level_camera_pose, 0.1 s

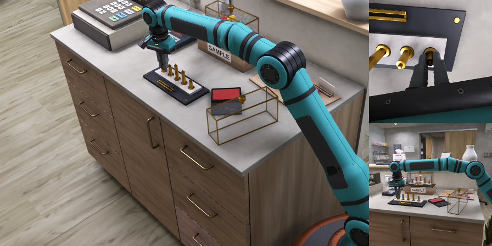R -190 1064 1676, 0 100 0, -83 0 56, 11. Base. Camera 1971, -6 63 77, 99 10 0
R453766669500600500417500556011 B500500500

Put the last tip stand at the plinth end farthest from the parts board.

R453768669500600500417500556000
